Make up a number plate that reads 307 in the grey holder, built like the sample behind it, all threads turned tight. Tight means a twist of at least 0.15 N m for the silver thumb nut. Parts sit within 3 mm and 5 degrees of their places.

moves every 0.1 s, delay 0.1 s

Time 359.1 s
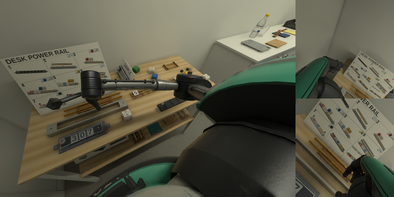C551 R448603325500600500442500581022t515521624i515572625m506544574r490540566l479539559e544574324 L380515258542557571591475466096t515512623i521394624m504394625r487393622l472396602e407523143 E466549

R543495539500508499500e544488504
R543495539500508499500
R544496539500508499500
R544496538500508500500
R544497539500508500500
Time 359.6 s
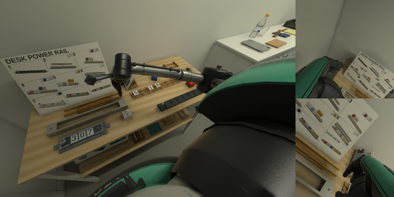C551 R470600344500600500454500589022t515521624i515572625m506544574r490540566l479539559e566568324 L380515258543557571591475466096t515512623i521394624m504394625r487393622l472396602e407523143 E466549

R544498539500508500500
R544499539500508500500
R544500538500508499500e532476492
R543500538500508499500
R543499539500508500500
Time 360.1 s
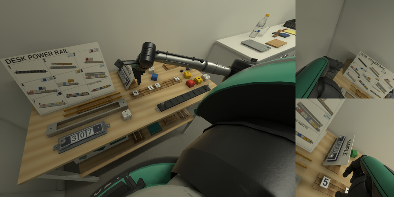C551 R492600364500600500466500594022t515521624i515572625m506544574r490540566l479539559e583557320 L380515258542557571591475466096t515512623i521394624m504394625r487393622l472396602e407523143 E466549

R544501539500508500500
R544501539500508500500
R544502538500508500500
R544502538500508500500
R544503538500508499500
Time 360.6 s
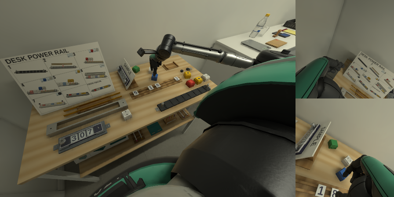C551 R514601384500600499480501598022t515521624i515572625m506544574r490540566l479539559e593548315 L380515258542557571591475466096t515512623i521394624m504394625r487393622l472396602e407523144 E466549

R543504538501508499500
R543504539501508500500
R543506538500508500500
R544507538500508500500
R543508537501508500500
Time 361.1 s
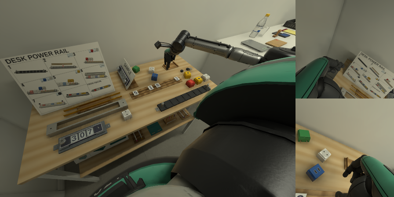C551 R536603403500600499494501600022t515521624i515572625m506544574r490540566l479539559e594547315 L380515258542557571591475466096t515512623i521394624m504394625r487393622l472396602e407523143 E466549

R542510537501508500500
R541512536501507499500
R535515531500506499500
R525517522501505499500
R514514512501504499500
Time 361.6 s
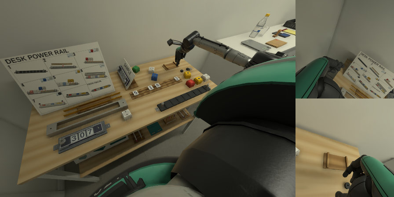C551 R555610419499600499505501600022t515521624i515573625m506544574r490540566l479539559e588553318 L380515258542557571591475466096t515512623i521394624m504394625r487393622l472396602e407523143 E466549

R505507505
hold
hold
R500500499500500500500
R500500500
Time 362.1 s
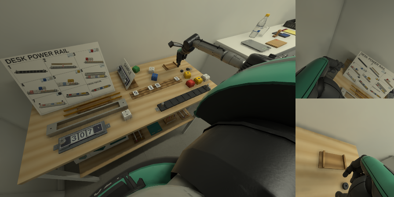C551 R556612421500600500507500600022t515521624i515573625m506544574r490540566l479539559e587554319 L380515258542557571591475466096t515512623i521394624m504394625r487393622l472396602e407523144 E466549

hold
hold
B500494500
B499484499
B497472498
B496462498
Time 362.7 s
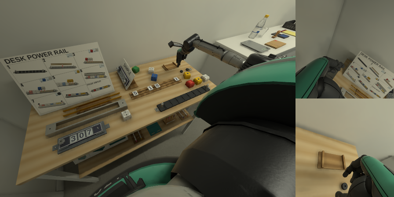C551 R557611421501600500507500600022t515521624i515573625m506544574r490540566l479539559e590554320 L380516258543556571590474466096t515512623i521394624m504394625r487393622l472396602e410523145 E466549

B496455498
B496452497
B496452497
B497456498
B497463498
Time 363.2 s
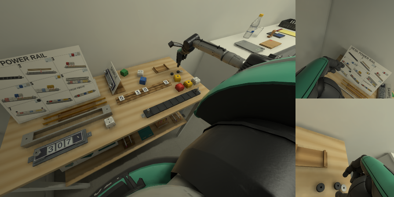C551 R556612421500600500507500600022t515521624i515573625m506544574r490540566l479539559e588554319 L380515258542557571591475466096t515512623i521394624m504394625r487393622l472396602e408523144 E466549

B497472498
B498483499
hold
hold
hold
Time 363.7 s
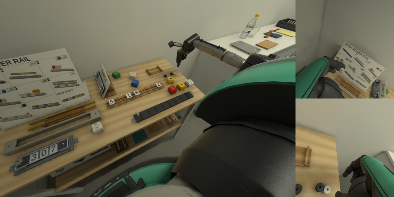C551 R556612421500600499507501600022t515521624i515573625m506544574r490540566l479539559e586554318 L380515258542557571591475466096t515512623i521394624m504394625r487393622l472396602e406523143 E466549

hold
hold
hold
hold
hold
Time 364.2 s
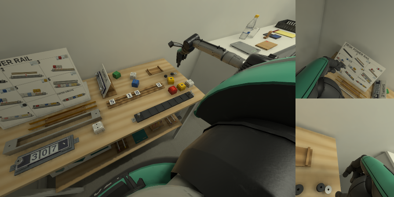C551 R556612421500600500507500600022t515521624i515573625m506544574r490540566l479539559e587554318 L380515258542557571591475466096t515512623i521394624m504394625r487393622l472396602e407523143 E466549

hold
R498505499
R498513499
R499526498
R500533499
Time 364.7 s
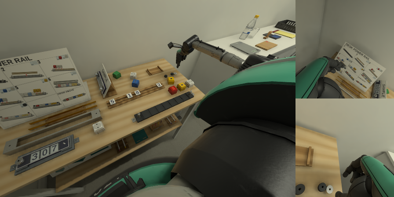C551 R555614421500600500507500600022t515521624i515573625m506544574r490540566l479539559e587555319 L380515258542557571591475466096t515512623i521394624m504394625r487393622l472396602e407523144 E466549

R499532499
R499523500501500500500
R500513499
hold
R500500500
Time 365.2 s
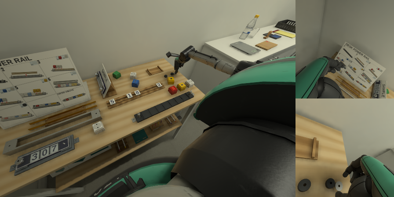C551 R555627420500600500507500600022t515521624i515573625m506544574r490540566l479539559e584560318 L380515258542557571591475466096t515512623i521394624m504394625r487393622l472396602e407523143 E466549

hold
hold
R500501500
R501503500
R503505500
R503505501
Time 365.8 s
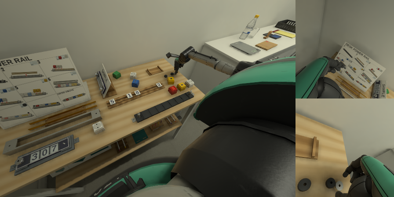C551 R555628421500600500507500600022t515521624i515573625m506544574r490540566l479539559e584560319 L380515258542557571591475466096t515512623i521394624m504394625r487393622l472396602e407523143 E466549

R503505501
R501505500
R501506500
R500506500
R500506500
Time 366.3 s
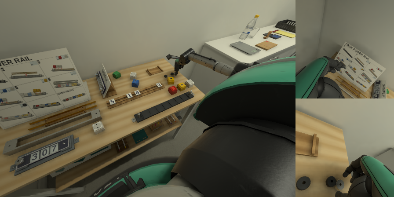C551 R556630421500600500507500600022t515521624i515573625m506544574r490540566l479539559e583561319 L380515258542557571591475466096t515512623i521394624m504394625r487393622l472396602e407523143 E466549

R500506500
R500505500
R500503500
R500502499
R500502499
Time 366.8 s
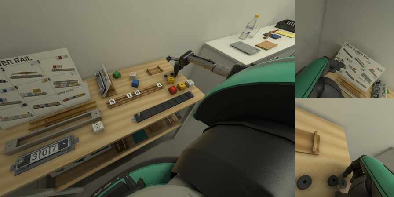C551 R556633421500600500507500600022t515521624i515572625m506544574r490540566l479539559e582563319 L380515258542557571591475466096t515512623i521394624m504394625r487393622l472396602e407523143 E466549

R500502500
R500500500
hold
hold
hold
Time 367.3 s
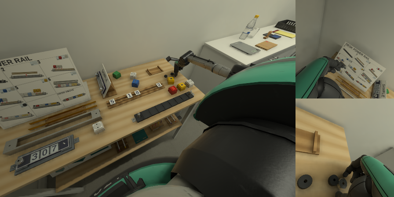C551 R556633421500600500507500600022t515521624i515572625m506544574r490540566l479539559e582563319 L380515258542557571591475466096t515512623i521394624m504394625r487393622l472396602e407523143 E466549

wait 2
R501499500t500504500i500497500
Rt500505500i500495500
Rt500505500
Rt500505500i500495500
Rt500504500i500495500
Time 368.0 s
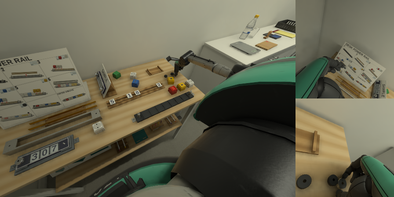C551 R557633421500600500507500600015t515526624i515568625m506544574r490540566l479539559e582562319 L380515258542557571591475466096t515512623i521394624m504394625r487393622l472396602e407523143 E466549

Rt500504500i500495500
Rt500504500i500495500
Rt500503499i500496499
Rt500507498i501492498m500500498r500500498l500500498
R500498500t501511496i502489496m500500497r500500497l501500497
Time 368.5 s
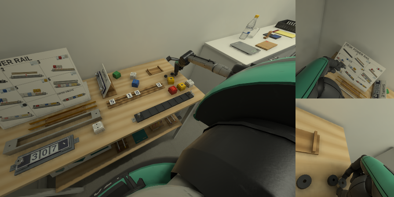C551 R557633421500600500507500600010t515528625i515564626m506544574r490540566l479539559e582562319 L380515258542557571591475466096t515512623i521394624m504394625r487393622l472396602e407523143 E466549

R500487499500499500500m500500497
R498474498500498500500t501512497i501488497m500500497r500500497l501501497
R490463490500495500500m500500497r500500497
R481458481500492500500m500500497l500500498
R472461472499491500500m500500497r499500497l500500498
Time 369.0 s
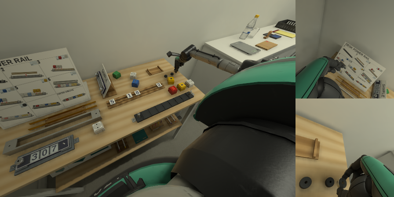C551 R553620417500600501501499600009t515529624i515563626m506544569r491540561l479540555e589556316 L380515258542557571591475466096t515512623i521394624m504394625r487393622l472396602e407523143 E466549

R466468466499490500500
R462475462499490501500t501512497m500500497r500501497l500501498
R461480460499490501500
R460484460499491501500m500500497r500501498l500501498
R459486459499490501500
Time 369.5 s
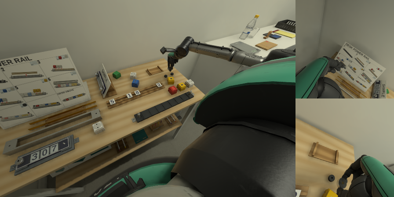C551 R534607398500600501484499599009t515529624i515564626m506544565r490541557l479541552e596546312 L380515258542557571591475466096t515512623i521394624m504394625r487393622l472396602e407523144 E466549

R459488459499490500500
R458490458499490500500i502488496m500501498r500501499l500501499
R458492458499490501500
R458493458499490501500
R458494459500491500500r499501499
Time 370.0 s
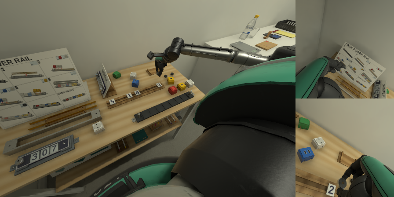C551 R514603377500600500467500595010t515529624i515563625m506545562r490542556l478542551e596546312 L380515258542557571591475466096t515512623i521394624m504394625r487393622l472396602e407523144 E466549

R458495459500491500500
R458496458499490500500e486517509
R458497458499490501500
R458498458500490501500
R458499458500490500500
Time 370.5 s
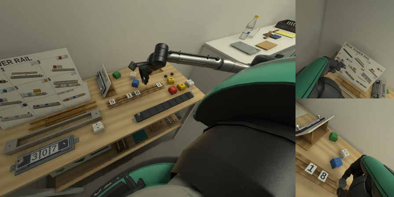C551 R493601356500600500452500588010t515529624i515563625m506545562r490543555l478542550e589556317 L380515258542557571591475466096t515512623i521394624m504394625r487393622l472396602e407523143 E466549

R458500458499491500500
R458500458499491500500
R459502458500490500500
R459502458500490500500
R459503458500490500500e459522506
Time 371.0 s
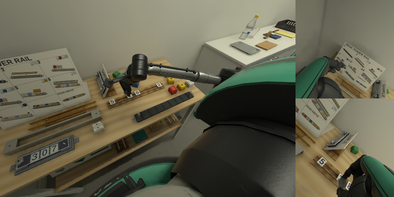C551 R472602334500600500438500578010t515529624i515563625m506545562r490543555l478542550e571570321 L380515258542557571591475466096t515512623i521394624m504394625r487393622l472396602e407523143 E466549

R458504458500491501500e457519504
R459506458500491501500
R459507458500490500500
R460510459500490500500
R463512462500491500500
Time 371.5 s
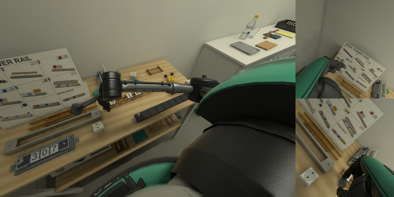C551 R451605313500600500426500567010t515529624i515563625m506545562r490543555l478542550e548579321 L380515258542557571591475466096t515512623i521394624m504394625r487393622l472396602e407523143 E466549

R471515470500493501500
R481515480500495501500
R491510490499497501500
hold
hold
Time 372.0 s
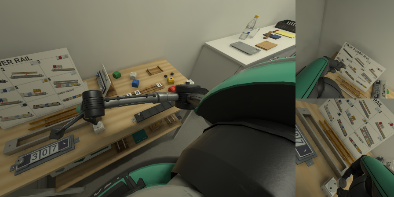C551 R442611304500600500421500561010t515529624i515563625m506545562r490543555l478542550e540583318 L380515258542557571591475466096t515512623i521394624m504394625r487393622l472396602e407523144 E466549

R501500501500500500500
hold
B500503500
B501512500
B503524501
B505536501
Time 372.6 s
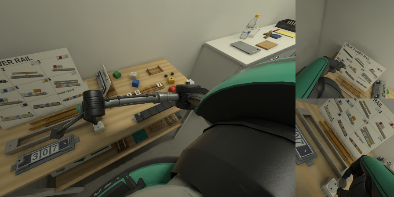C551 R441611304499600499421500561010t515529624i515563625m506545562r490543555l478542550e537583316 L380515258542557570591475466096t515512623i521394624m504394625r487393622l472396602e404523142 E466549

R495500497501500499500 B506545501
B506550501
B506551501
R501500500 B505549501
B505542501
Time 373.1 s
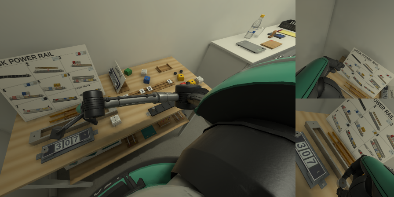C551 R442611304500600500420500561010t515529624i515563625m506545562r490543555l478542550e538583317 L380516258543556571590475466096t515512623i521394624m504394625r487393622l472396602e406523143 E466549

B504532501
B503520501
hold
hold
hold
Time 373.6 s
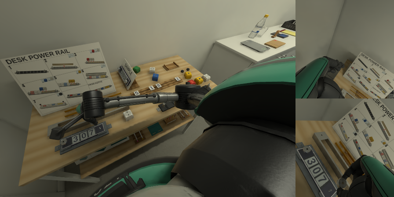C551 R442611304500600500421500561010t515529624i515563625m506545562r490543555l478542550e541583318 L380516258543556571590475466096t515512623i521394624m504394625r487393622l472396602e408523144 E466549

hold
hold
hold
hold
hold
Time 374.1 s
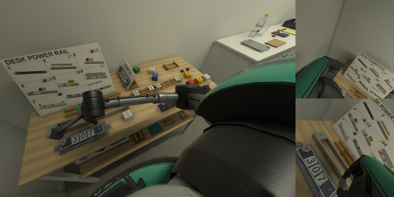C551 R442611304500600500420500561010t515529624i515563625m506545562r490543555l478542550e540583318 L380516258543557571591475466096t515512623i521394624m504394625r487393622l472396602e408523144 E466549

hold
hold
R501506500
R502513501
R502523501
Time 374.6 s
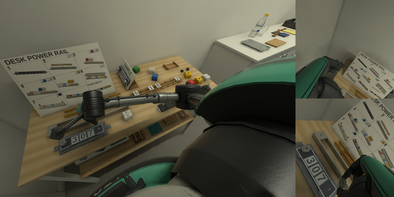C551 R442612304500600500421500561010t515529624i515563625m506545562r490543555l478542550e541584317 L380515258542557571591475466096t515512623i521394624m504394625r487393622l472396602e407523144 E466549

R501528501
R501527500
R501521500
R500511500
hold
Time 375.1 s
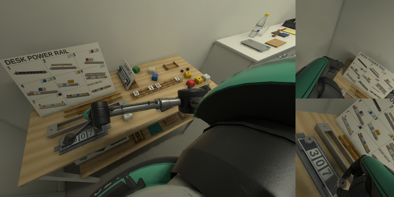C551 R443624305500600500421500561010t515529624i515563625m506545562r490543555l478542550e543587315 L380515258542557571591475466096t515512623i521394624m504394625r487393622l472396602e407523143 E466549

hold
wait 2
R500500500
R500502500
R500504501
R500504501
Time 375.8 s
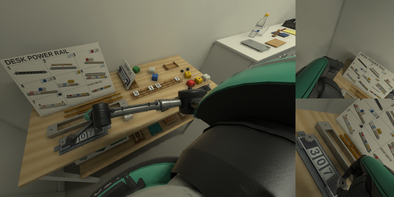C551 R443625305500600500421500561010t515529624i515563625m506545562r490543555l478542550e544587314 L380515258542557571591475466096t515512623i521394624m504394625r487393622l472396602e407523144 E466549

R500503500
R500502500
R500502500
hold
R500502500
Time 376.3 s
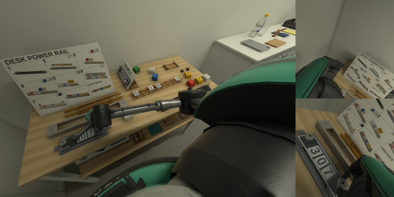C551 R442627305500600500421500561010t515529624i515563625m506545562r490543555l478542550e544587314 L380515258542557571591475466096t515512623i521394624m504394625r487393622l472396602e407523144 E466549

hold
R500502500
R500502500
R500502500
R500500500
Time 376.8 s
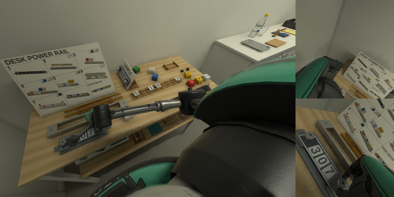C551 R442628305500600500421500561010t515529624i515563625m506545562r490543555l478542550e544587314 L380515258542557571591475466096t515512623i521394624m504394625r487393622l472396602e407523144 E466549

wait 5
Rt501513497i502488497
Rt501503499i501497499m500500501r500500501l500500501
Rt500495500i500505500m500500502r500499502l500499502
Rt497496500i502504500m500500503r500499503
R500500499t492498500i507502500m500500503l501499502
Rt487503500i512497500r500500502
Rt486507500i513494500m500500502l501500501
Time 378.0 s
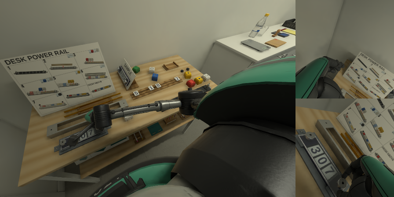C551 R442628305500600500421500561016t512525624i518567625m506545565r490541558l478541553e544588314 L380515258542557571591475466096t515512623i521394624m504394625r487393622l472396602e407523143 E466549

Rt492508500i508493500r500500501l500500501
Rt501510500i501491499r500500501l500500501
Rt508512499i494488497m500500501
Rt510512498i493487496r500500501
Rt510507499i494491497l501500501
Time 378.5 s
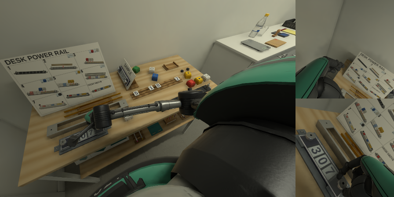C551 R442628305500600500421500561000t501536624i529558625m506545567r490541560l478541554e544588314 L380515258542557571591475466096t515512623i521394624m504394625r487393622l472396602e407523143 E466549

Rt511506499m500500501
R501499501500501500500t511507499i494491497
Rt511508498i494491496
R500500500t511509497i494491495
Rt511511496i494490495r500500501
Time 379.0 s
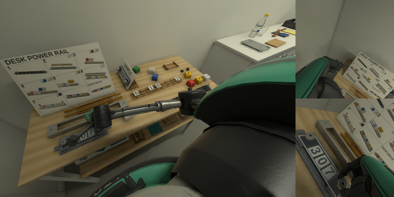C551 R442628305500600500421500561006t507531625i524560626m506545568r490541561l479541555e544588314 L380515258542557571591475466096t515512623i521394624m504394625r487393622l472396602e407523143 E466549

Rt510512496
Rt510513496i497489496
Ri498488496
Rt502499500i497502500
Rt500496499i498505500
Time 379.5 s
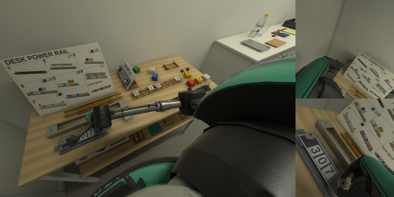C551 R442628305500600500421500561010t515529625i517562625m506545568r490541562l479541555e544588314 L380515258542557571591475466096t515512623i521394624m504394625r487393622l472396602e407523143 E466549

Ri501505500
Rt494498500i505502500
Rt489502500i511498500
Rt485506500i513494500
Rt489508500i510493500
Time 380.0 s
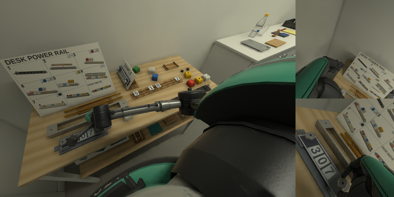C551 R442628305500600500421500561014t507526624i523566625m506545569r490541562l479541555e544588314 L380515258542557571591475466096t515512623i521394624m504394625r487393622l472396602e407523143 E466549

Rt497509500i503492499
Rt506511500i497490498
Rt510512499i493487497
Rt511507499i494490497
hold
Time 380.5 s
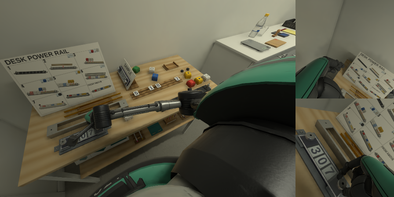C551 R442628305500600500421500561001t502536625i528558626m506545569r490541562l479541555e544588314 L380515258542557571591475466096t515512623i521394624m504394625r487393622l472396602e407523143 E466549

Rt511507499i495491496
Rt511508498i494491496
Rt512508498i494491496
Rt512509497i494490496
Rt512510497i495490496
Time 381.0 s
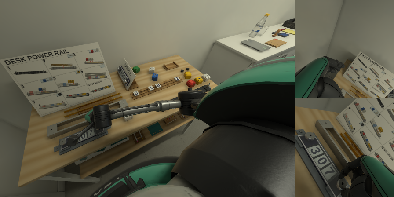C551 R442628305500600500421500561006t506532625i523561626m506545569r490541562l479541555e544588314 L380515258542557571591475466096t515512623i521394624m504394625r487393622l472396602e407523143 E466549

Rt511512497i495489496
Rt510513496
Rt504500499i497501499
Rt502497499i499504499
Rt501496500i500505500
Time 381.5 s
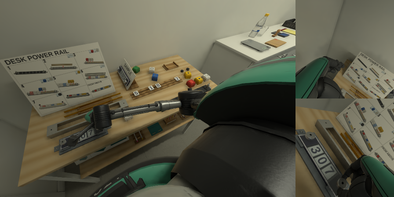C551 R442628305500600500421500561010t514528625i515563626m506545569r490541562l479541555e544588314 L380515258542557571591475466096t515512623i521394624m504394625r487393622l472396602e407523143 E466549

Rt497497500i503503500
Rt491500500i509500500
Rt486504500i513495500
Rt487507500i512493500
Rt494508500i506492500
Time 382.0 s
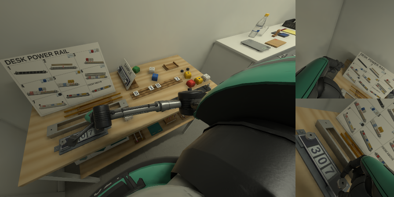C551 R442628305500600500421500561013t504527625i527565625m506545569r490541562l479541555e544588314 L380515258542557571591475466096t515512623i521394624m504394625r487393622l472396602e407523144 E466549

Rt503510499i499491498
Rt509513499i494488497
Rt510512498i493488496
Rt510507499i494491497
Rt510507499
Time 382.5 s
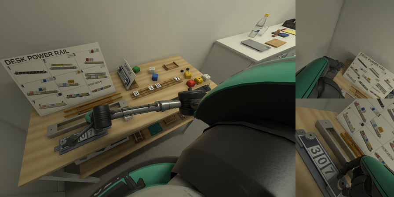C551 R442628305500600500421500561001t502536624i528558625m506545569r490541562l479541555e544588314 L380515258542557571591475466096t515512623i521394624m504394625r487393622l472396602e407523143 E466549

Rt511507499i494491497
Rt511508498i494491496
Rt512508497i494490496
Rt512510497i495490496
Rt512511497i495489496
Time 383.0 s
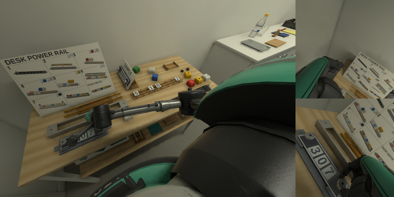C551 R442628305500600500421500561007t507531624i522561626m506545569r490541562l479541555e544588314 L380515258542557571591475466096t515512623i521394624m504394625r487393622l472396602e407523143 E466549

hold
Rt509513496i498488496
Rt503498500i498503500
Rt502495500i499506500
Rt500496500i502505500
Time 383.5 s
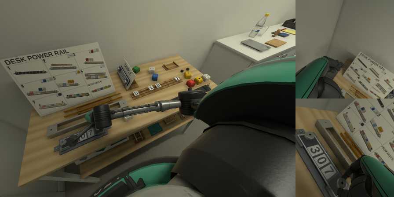C551 R442628305500600500421500561010t514529625i515563626m506545569r490541562l479541555e544588314 L380515258542557571591475466096t515512623i521394624m504394625r487393622l472396602e407523143 E466549

Rt494498500i506502500
Rt488503500i511497500
Rt486506500i513494500
Rt490508499i509493499
Rt499509499i502491499
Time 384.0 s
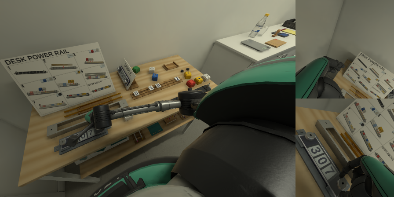C551 R442628305500600500421500561010t501529625i529563626m506545569r490541562l479541555e544588314 L380515258542557571591475466096t515512623i521394624m504394625r487393622l472396602e407523143 E466549

Rt507512499i496489498
Rt510512499i493487497
Rt511507500i494491497
Rt511507499
Ri495491496
